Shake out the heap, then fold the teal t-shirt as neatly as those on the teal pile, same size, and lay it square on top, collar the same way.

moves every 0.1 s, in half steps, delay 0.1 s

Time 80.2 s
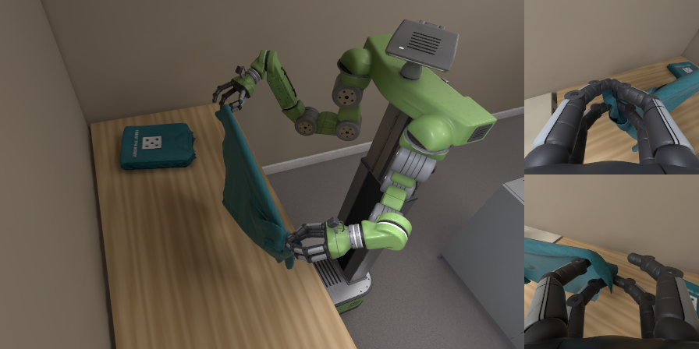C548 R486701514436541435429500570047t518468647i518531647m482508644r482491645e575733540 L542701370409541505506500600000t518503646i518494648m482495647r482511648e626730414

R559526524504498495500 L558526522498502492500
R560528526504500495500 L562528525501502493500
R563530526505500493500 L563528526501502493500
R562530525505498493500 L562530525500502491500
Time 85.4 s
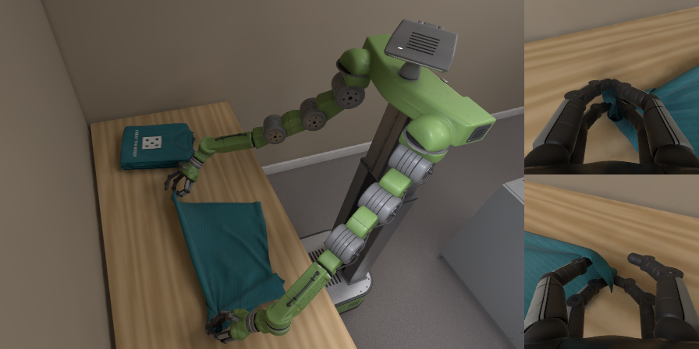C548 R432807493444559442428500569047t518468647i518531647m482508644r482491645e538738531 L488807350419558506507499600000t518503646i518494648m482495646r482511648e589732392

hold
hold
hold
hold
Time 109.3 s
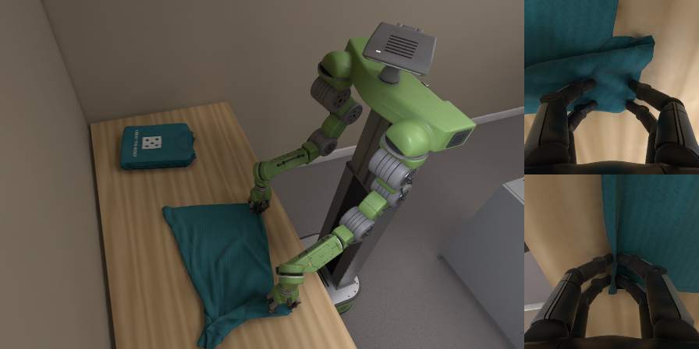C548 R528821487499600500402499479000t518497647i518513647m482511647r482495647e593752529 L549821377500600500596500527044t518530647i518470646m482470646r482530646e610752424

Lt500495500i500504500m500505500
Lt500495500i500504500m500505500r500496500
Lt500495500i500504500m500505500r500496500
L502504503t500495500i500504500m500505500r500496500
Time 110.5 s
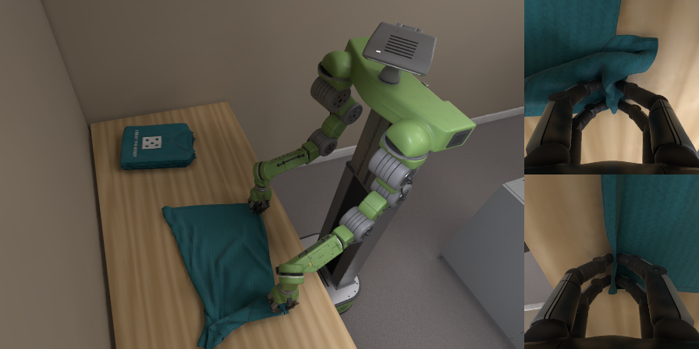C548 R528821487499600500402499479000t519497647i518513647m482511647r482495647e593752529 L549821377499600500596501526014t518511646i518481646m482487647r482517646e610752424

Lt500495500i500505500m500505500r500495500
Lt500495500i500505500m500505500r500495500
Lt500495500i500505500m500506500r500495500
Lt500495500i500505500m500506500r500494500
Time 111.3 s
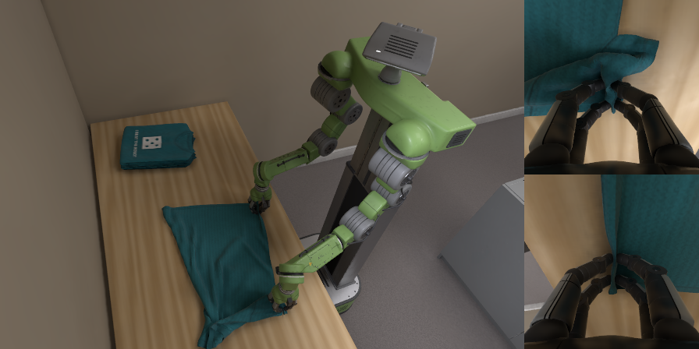C548 R528821487499600500402499479000t519497647i518513647m482511647r482495647e593752529 L549820377499600500596501526003t518505648i518486648m482493649r482511648e610751424

Lt500486493i500518492m500519490r500482491
Lt500478488i500531484m500532481r500470483
Lt500472482i500540476m500540472r500462475
Li500539476
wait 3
R498494501500498500500 L504492502500498500500
R492482502498494501500 L504474502
R485464502498492504500 L502450499499496503500
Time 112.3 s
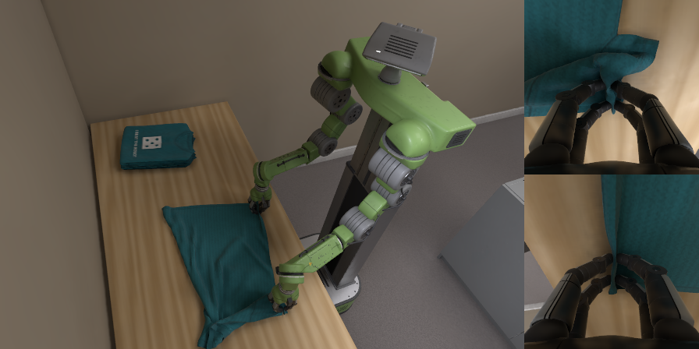C548 R528820487499600500402499478000t518497647i518513647m482511647r482495647e593752529 L549820378499600500596501527001t518503647i518487647m482494647r482509647e610751424

R479450503498490505500 L499430498498492505500
R476440502498488505500 L498418497498490508500
R471436502499486507500 L498414497498490508500
R469434502498486508500 L497412495497492506500
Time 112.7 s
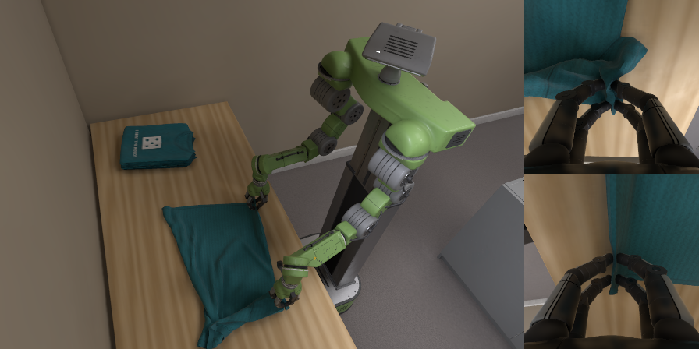C548 R523811488496600498404496472000t519497647i518513647m482511647r482495647e592750528 L549807377496600499595505531001t518503647i518487647m482494647r482509647e612748425

R466432501496488509500 L495414496498494508500
R465432499496492514500 L493416495495496512500
R464434497494498517500 L491416492494498517500
R461434497493500520500 L485416490493500520500
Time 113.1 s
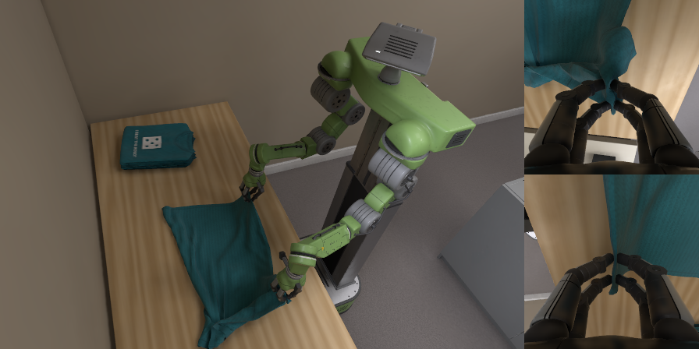C548 R516797488489599495407488464000t519497647i518513647m482511647r482495647e590747527 L547789376489599496593512536001t518503647i518486647m482494648r482509647e613742426

R460432495491500521500 L482418489493500520500
R458432491491500521500 L476418490493500520500
R456434488491500521500 L473418488493500520500
R455434486493500520500 L470420487493500520500
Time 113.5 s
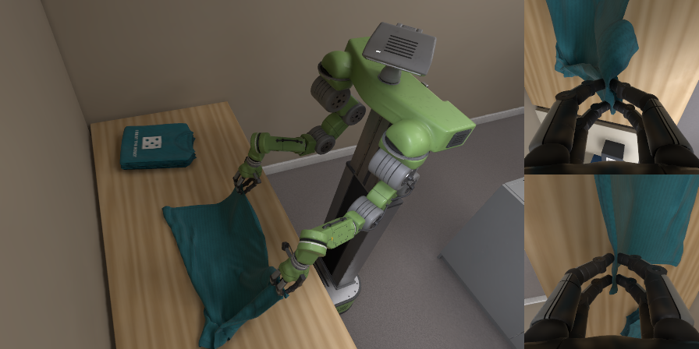C548 R507783486475596490410473465000t519497647i518513647m482511647r482495647e588746526 L543772373475596490590527535000t518503647i518486647m482494648r482509647e614739426

R455432486493500520500 L467420486491500521500
R455432486492500523500 L464420486491500521500
R455432486490500524500 L463420484491500521500
R455432486491500521500 L466422485491500521500
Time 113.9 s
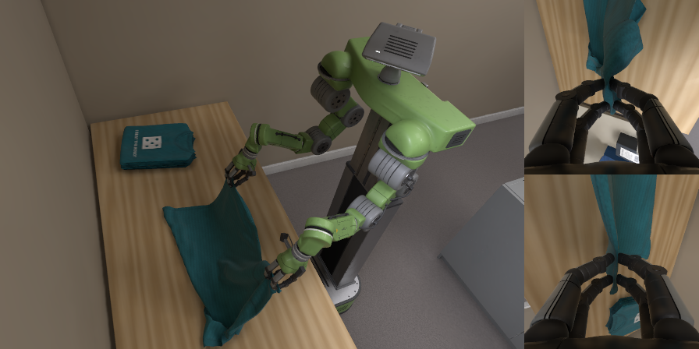C548 R497769483461591485415459467000t519497647i518513647m482511647r482495646e584745524 L535755370461591485585542533000t519503647i518486647m482494648r482509647e611735424

R456430483491500521500 L466420485491500521500
R457430485491500521500 L466420485491500521500
R460428486491500521500m500462475 L467418486492500523500
R461428488491500521500 L470418487492500523500
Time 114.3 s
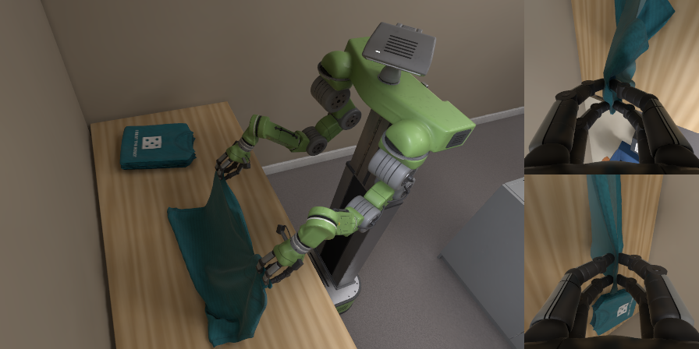C548 R487755479448583480423445470000t519497647i518514647m482512648r482496646e578743521 L527739367449583480578555530000t519503647i518486647m482494648r482509647e607731420

R464428488491500521500 L470418487493500520500
R464428488493500520500 L472418486492500518500
R464426488493500520500 L472420486492500518500
R464426486493500520500 L470420487493500520500
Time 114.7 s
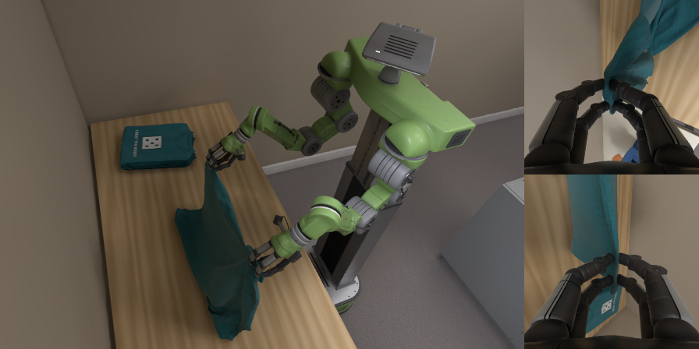C548 R478740477437574475431433473000t519497647i518514648m482512648r482496646e572741518 L520722364437574476569567527000t519503647i518486647m482494648r482509647e602727416

R465424487492500518500 L470420487493500520500
R467424486492500518500 L472420486491500521500
R467422486492500518500 L472418486490500519500
R468424488493500520500 L473418488492498518500
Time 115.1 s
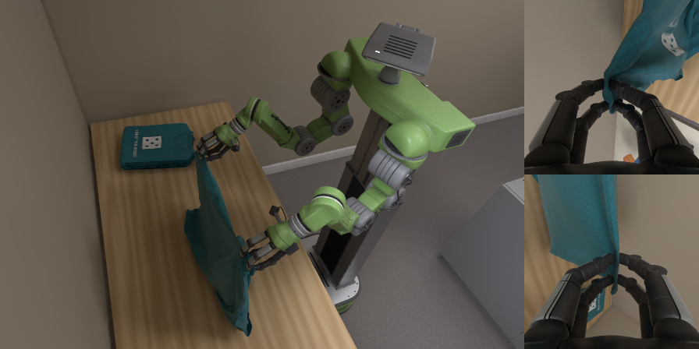C548 R470724473429564472440423477000t519497647i518514648m482512648r482496646e565738515 L513706360428564473560577523000t518502647i518486647m482494648r482509647e597723411

R468422488493500520500i500460475 L473418488493498520500
R470422487493500520500 L473420488493500520500
R471420489490500519500r500534476 L473420488493500520500
R472420491490500519500 L475418489491500521500
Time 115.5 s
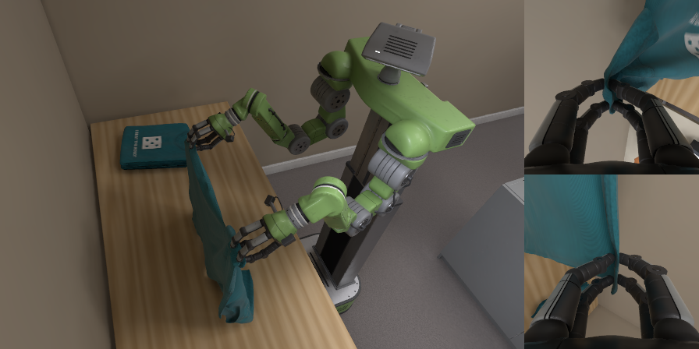C548 R462708470421553469451415480000t519498647i518514648m482512648r482496646e558734511 L506689357421553470549585519000t518502647i518486647m482494648r482509647e592717407

R474420490492500518500 L476416490490500519500
R474420490494500517500 L476416490492500518500r500464476
R474418491494500517500 L474416491494500517500
R477418492493500516500 L477418492493500516500
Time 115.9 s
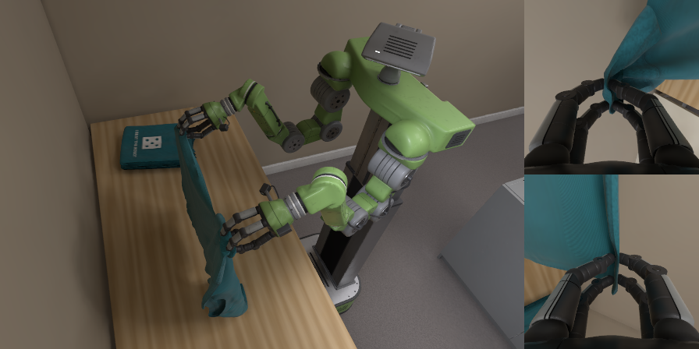C548 R456692468415541467462409485000t519498647i518514648m482512648r482496645e551728508 L500672354415541467538591515000t518502646i518486648m482493648r482508646e586710403

R477418492493500516500 L477418492493500516500
R480420493494500515500 L481420495494500515500
R484426495496500514500 L484426495494500515500
R489442497495500512500 L489442497495498512500
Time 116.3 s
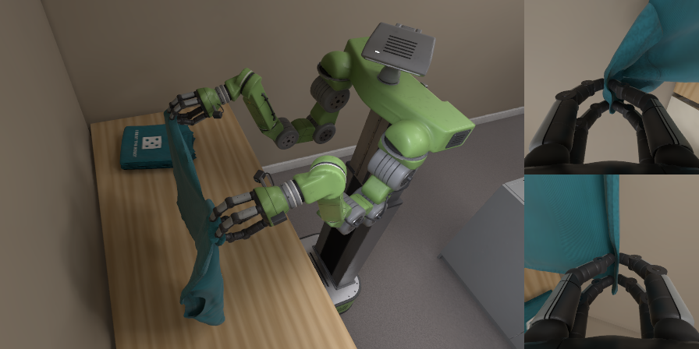C548 R450675466412531465471405489000t519498647i518514648m482512648r482497645e544720505 L494655352411531466529595511000t518502646i518486648m482493648r482508646e581701399

R493460499496500509500 L492460498498498508500
R498478501 L497476502498500505500
R501490502 L501490502
hold
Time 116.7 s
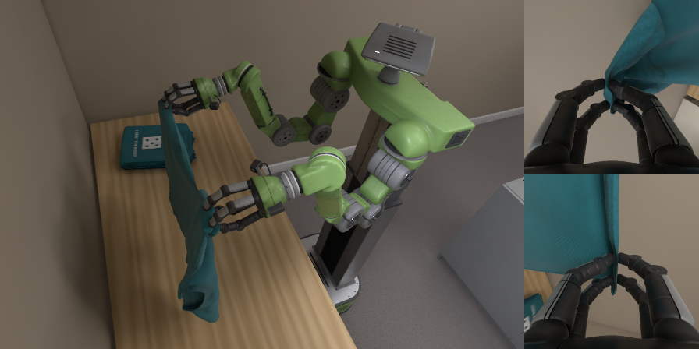C548 R448666465410525464477403491000t519498647i518514648m482512648r482497645e541716504 L492646351410525465523597510000t518502646i518486648m482493648r482508646e579697398

hold
Rr500533477
hold
R503498505 L505498504
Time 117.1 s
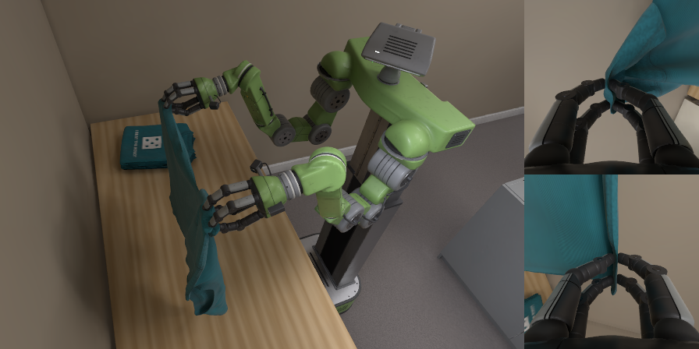C548 R448666465410525464477403491000t519498647i518514648m482512648r482497645e541716504 L492646351410525465523597509000t518502646i518486648m482493648r482508646e579697398

hold
hold
R502500503
hold
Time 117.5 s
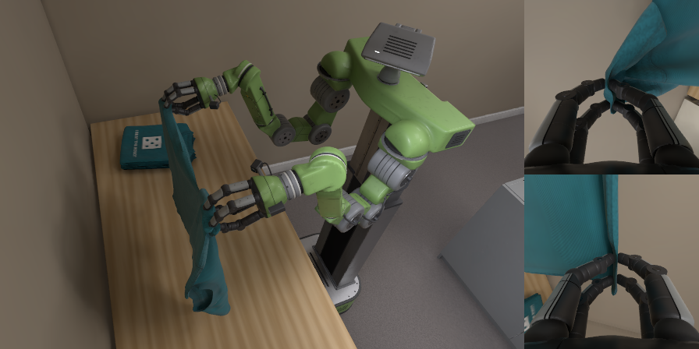C548 R448666465410525464477403491000t519498647i518514648m482512648r482497645e541716504 L492646352410525465523597509000t518502646i518486648m482493648r482508646e579697398

hold
hold
hold
hold
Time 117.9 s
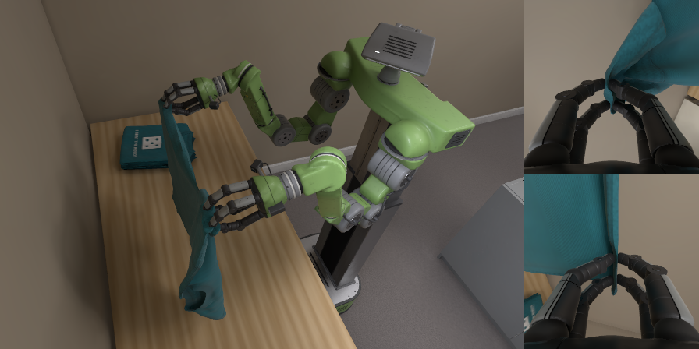C548 R448666465410525464477403491000t519498647i518514648m482512648r482497645e541716504 L492646351410525465523597509000t518502646i518486648m482493648r482508646e579697398

hold
hold
hold
hold
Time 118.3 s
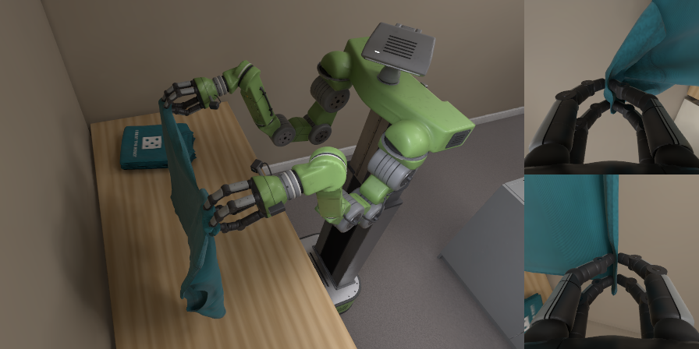C548 R448666465410525464477403491000t519498647i518514648m482512648r482497645e541716504 L492646351410525465523597509000t518502646i518486648m482493648r482508646e579697398

hold
hold
hold
hold
